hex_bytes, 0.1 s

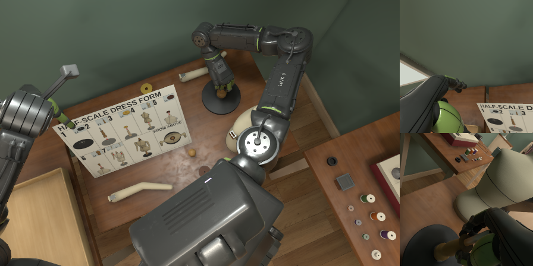R 76 967 456, -1 100 -1, 60 0 -80, 20, tips 15 28 125, 24 64 125, 6 63 125, -10 41 65, -21 39 59. L -363 618 220, 0 100 0, 79 0 -61, 96, tips 15 12 123, 23 -106 124, 6 -106 125, -10 -40 66, -21 -39 59. Base. Camera 1109, -1 97 26, 100 1 0

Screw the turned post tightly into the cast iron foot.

8047FE8038017F6A6FF7A8058187F88007F27F68007F47FB800800800800800800800800800800800800000800800800800800800800800800800800800800800800800800800
